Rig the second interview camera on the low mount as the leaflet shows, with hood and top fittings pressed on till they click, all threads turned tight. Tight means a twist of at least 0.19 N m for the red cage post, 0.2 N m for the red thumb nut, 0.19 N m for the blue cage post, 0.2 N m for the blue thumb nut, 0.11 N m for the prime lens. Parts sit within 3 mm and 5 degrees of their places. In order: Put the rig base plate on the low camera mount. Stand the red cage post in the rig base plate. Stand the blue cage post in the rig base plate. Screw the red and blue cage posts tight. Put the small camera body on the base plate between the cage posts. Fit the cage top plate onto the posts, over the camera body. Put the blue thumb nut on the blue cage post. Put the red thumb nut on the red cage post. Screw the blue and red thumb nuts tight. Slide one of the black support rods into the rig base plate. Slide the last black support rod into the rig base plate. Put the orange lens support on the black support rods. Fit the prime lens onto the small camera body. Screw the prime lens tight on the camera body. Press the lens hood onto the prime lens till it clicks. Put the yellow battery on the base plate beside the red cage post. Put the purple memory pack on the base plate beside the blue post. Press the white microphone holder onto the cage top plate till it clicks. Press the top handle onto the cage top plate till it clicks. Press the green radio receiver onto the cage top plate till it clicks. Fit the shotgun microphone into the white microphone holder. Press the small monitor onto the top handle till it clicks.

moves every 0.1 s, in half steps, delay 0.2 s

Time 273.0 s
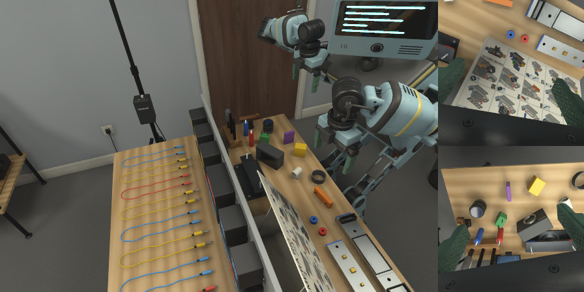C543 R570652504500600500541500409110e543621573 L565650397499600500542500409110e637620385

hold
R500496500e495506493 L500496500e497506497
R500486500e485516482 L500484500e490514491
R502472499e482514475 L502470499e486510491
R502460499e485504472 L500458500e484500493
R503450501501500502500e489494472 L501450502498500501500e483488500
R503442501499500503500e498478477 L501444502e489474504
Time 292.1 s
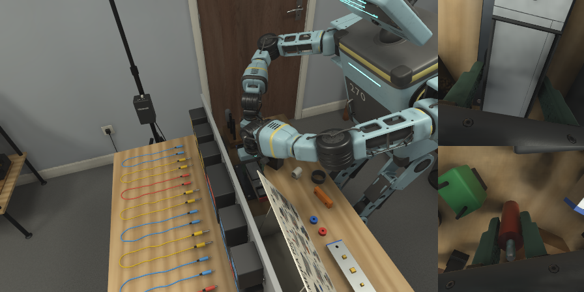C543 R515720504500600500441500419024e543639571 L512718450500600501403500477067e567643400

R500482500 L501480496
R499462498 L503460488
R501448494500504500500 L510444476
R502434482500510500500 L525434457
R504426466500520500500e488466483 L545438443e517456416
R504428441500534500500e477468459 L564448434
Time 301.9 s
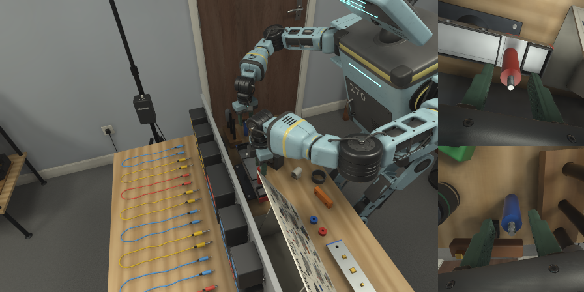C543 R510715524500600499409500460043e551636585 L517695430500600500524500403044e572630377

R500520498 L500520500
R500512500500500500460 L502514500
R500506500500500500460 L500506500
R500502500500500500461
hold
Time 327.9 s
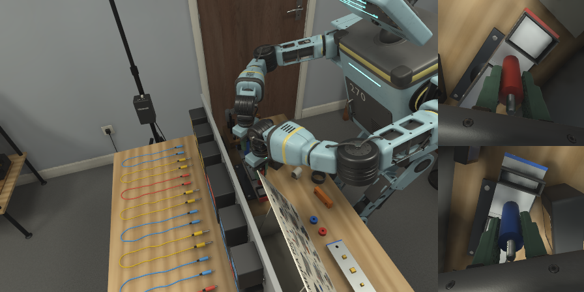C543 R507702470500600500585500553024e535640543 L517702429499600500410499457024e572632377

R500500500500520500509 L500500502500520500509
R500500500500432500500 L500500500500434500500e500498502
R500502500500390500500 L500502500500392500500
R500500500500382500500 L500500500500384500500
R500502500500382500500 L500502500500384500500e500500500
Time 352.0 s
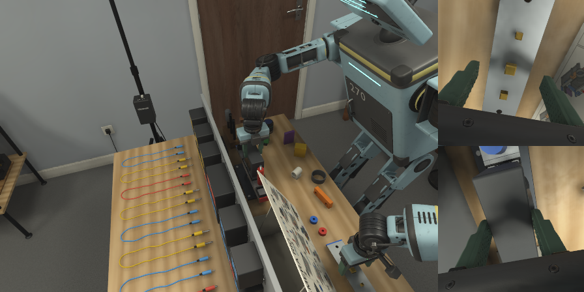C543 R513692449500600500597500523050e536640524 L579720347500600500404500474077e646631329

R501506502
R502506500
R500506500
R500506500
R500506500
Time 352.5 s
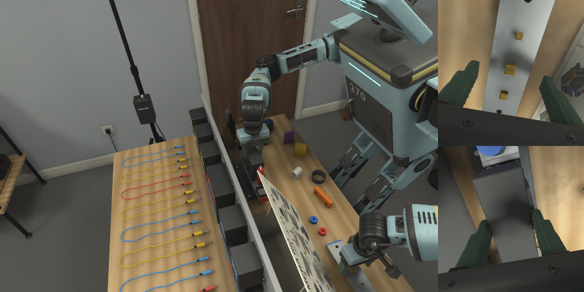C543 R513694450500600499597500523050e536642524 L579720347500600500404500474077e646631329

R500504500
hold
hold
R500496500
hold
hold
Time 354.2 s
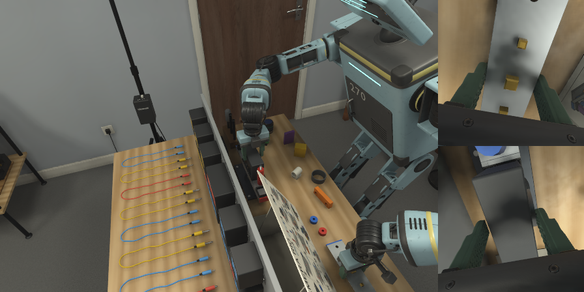C543 R513695449500600499597500523060e536642524 L579729347500600500404500474057e643633329

L500500500500500500490
L500500500500500500490
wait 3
R500496500 L500492500
R501486502 L498482501
R503468513 L491466512
R505456530 L484456529
R515454553 L470450554
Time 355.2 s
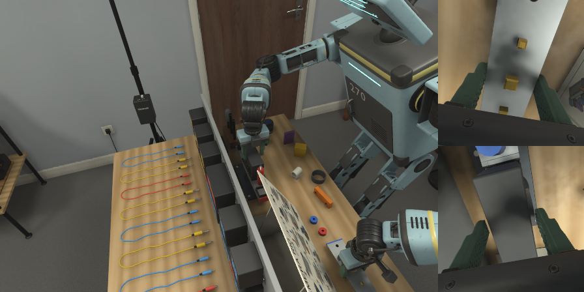C543 R513692450500600499597500523060e535641525 L579726348500600500404500474057e644633329

R527460575 L459450574
R535474591 L453452589e436496507
R543490599 L453454597e425494512
R548502603 L452456601e417498518
R546508604 L452456601500502500500e414498524
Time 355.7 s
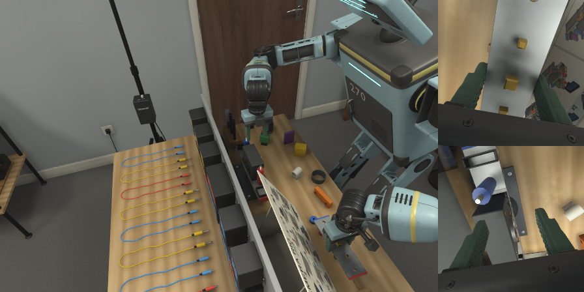C543 R520684471500600499597501523060e535639547 L568713368500600500404500474057e631632331

R546518606 L454460602e407498532
R544518606 L452458601e408494539
R541520607 L450458601e406492547
R540520605 L450458601e408490553
R538518594 L448458600e411490560
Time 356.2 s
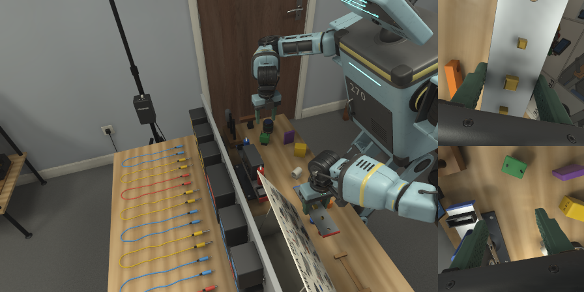C543 R532687499499600499597501523060e546640576 L555701396500600500403500474057e606630340

R531512580 L445458597e415488567
R523510555 L441462595500502500500e417488574
R514504534 L437462594e424484580
R506502516 L433466593e431486586
L426464589e438486590
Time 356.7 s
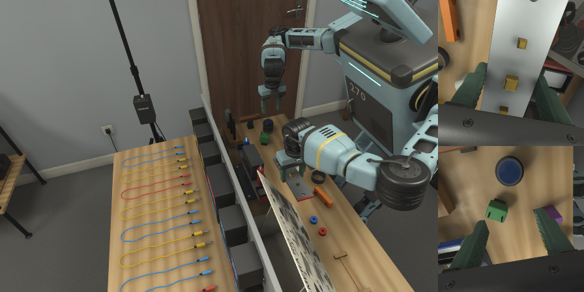C543 R539691518499600499597501523060e559638593 L540691422501600499403500475057e583627359

L423474586e443492595
L420482581e450494599
L423492569
L431500555
L450506537
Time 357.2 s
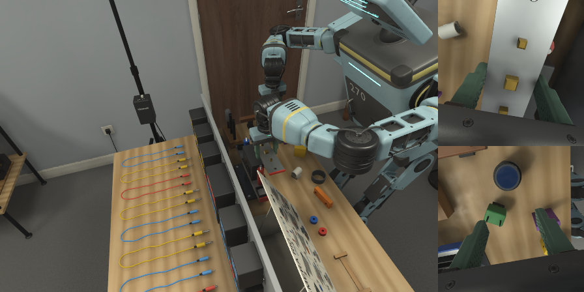C543 R539691519500600500597501523060e559637594 L519685445501600500403501475057e568625386

L470508521
L486504507
hold
hold
hold
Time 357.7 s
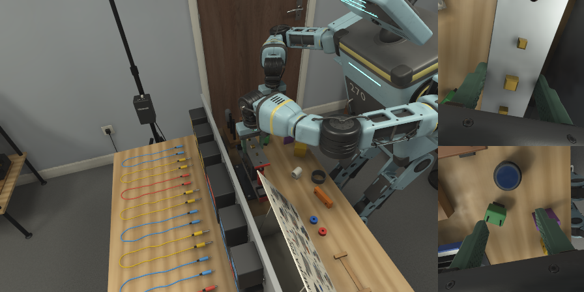C543 R539691519500600500597501523060e559637594 L512686450500600500403500475057e566627396

L500500500
L500502500500502500500
L500504500
L500506498
L502508499
L502510500501500502500
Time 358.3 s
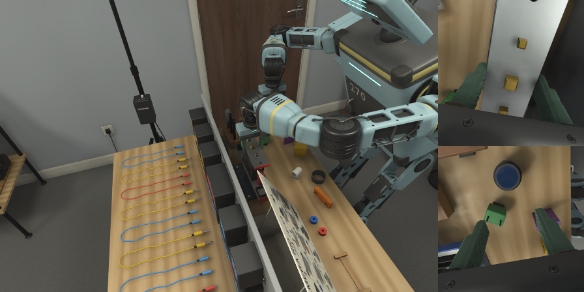C543 R539691519500600500597501523060e559637594 L512687450500600500403500476057e566627395

L500510500
L500510500500500500500
L500510500
L500510500
L500510500
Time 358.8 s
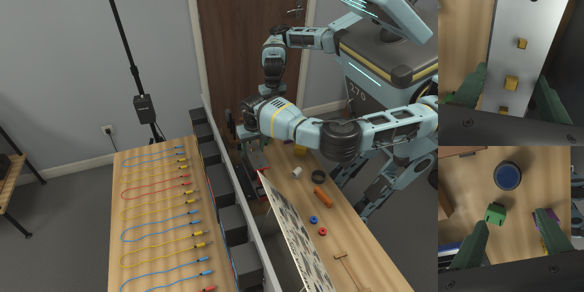C543 R539691519500600500597501523060e559637594 L512690450499600500403499476057e566629395

L500510500
L500508500
L500506500
L500504500
hold
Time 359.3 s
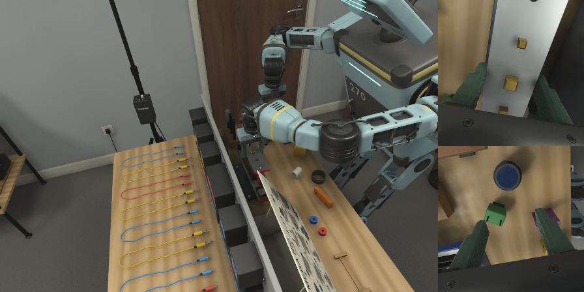C543 R539691519500600500597501523060e559637594 L512693450499600500403499476057e566631395

hold
L500498500
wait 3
L500502500500500500510
L500504500
hold
L500500500
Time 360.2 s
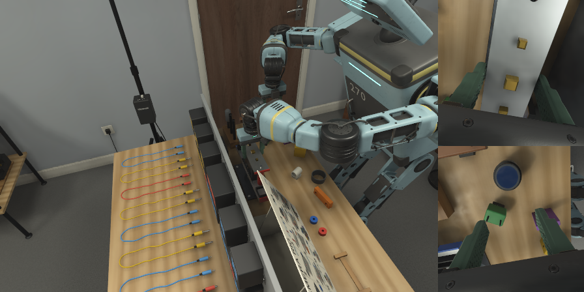C543 R540691519500600500597501523060e559637594 L512693450499600500403499476067e566631395

L500492500
L500482498
L502468490500498500500
L505458479500494500500
L515458456500484500500
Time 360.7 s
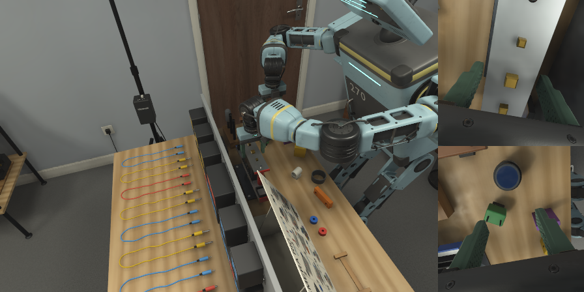C543 R540691519500600500597501523060e559637594 L512690449499600500403499475067e566629394

L527468435500476500500
L545488419500470500500e530486413
L563508415500464498500
L576526420500462498500
L582542428500462500500
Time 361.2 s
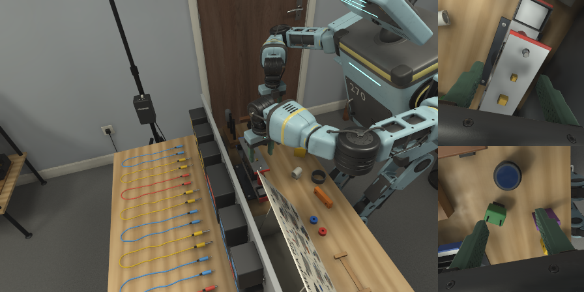C543 R539691519500600499597501523060e559637594 L522684432499600500412499453067e573625374

L584554435500462500500
L583562438500462498500e561524429
L579568439499462498500
L573572438499462498500
L567576436500462500500
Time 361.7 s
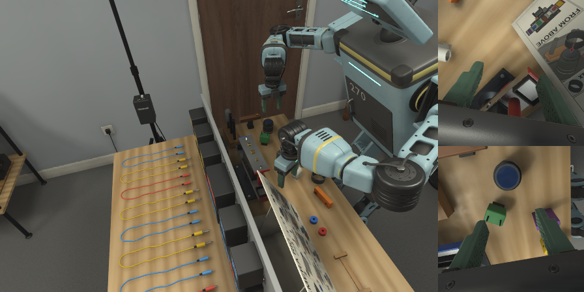C543 R540691519500600499597501523060e559637594 L544699414499600500434499425067e590632353

L561578437500464500500
L553574443500468500500
L543564451500472500500
R500500500 L529546466500480500500
L517530480500490500500
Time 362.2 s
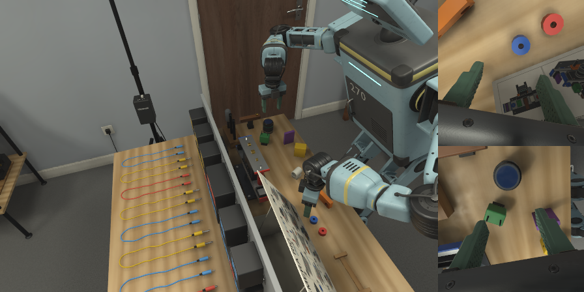C543 R540691519500600500597501523060e559637594 L559719398499600500461499408067e607641341

L506514491500496500500
hold
hold
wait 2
L500500500500500500479
hold
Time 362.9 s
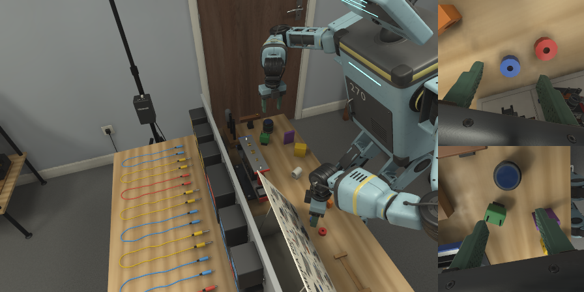C543 R540691519500600500597501523060e559637594 L562723395499600500465499406067e610643340

hold
hold
L500506500e496496501
L500518500
L500526502
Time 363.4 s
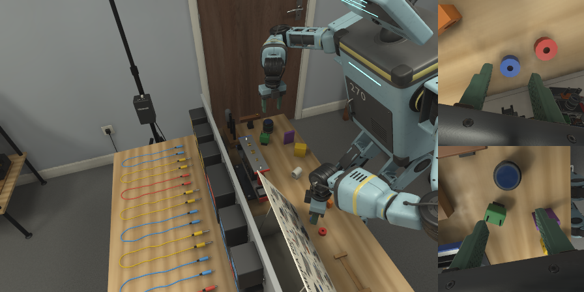C543 R540691519500600500597501523060e559637594 L562723395499600500465499406046e609642340

L501530502
L502526500
L500518500
L500510500500500500460
L500504500500500500460
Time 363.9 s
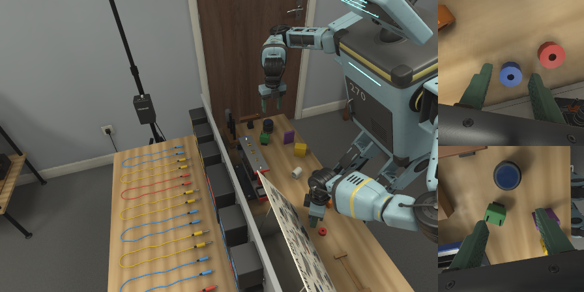C543 R540691519500600500597501523060e559637594 L562729395499600500465499406046e609645342

L500500500500500500464
hold
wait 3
L500492500
L500480500
L498464500
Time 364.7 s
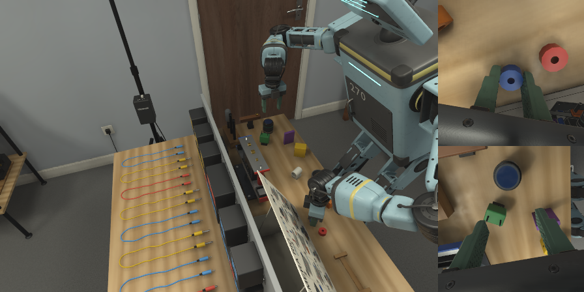C543 R540691519500600500597501523060e559637594 L562730395499600500465500406026e609645342

L497448503
L490436514500494498500
L479428526500486498500e473470508
L465426543498476500500e453470521
L452428560500468500500e440478534
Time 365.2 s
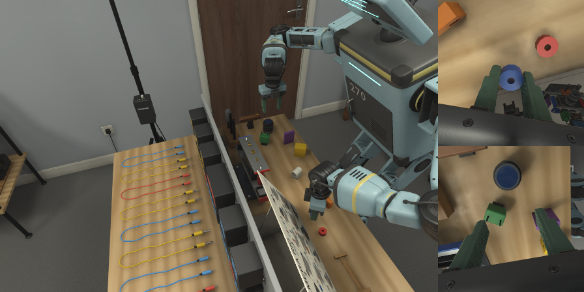C543 R540691519500600500597501523060e559637594 L561719397499600500467500406026e609641340

L443430570500460500500e431482547
L440434576500456500500e426482556
L438436581500454500500e426480564
L438440581500454500500e429480571
L436440583500454500500e434478574
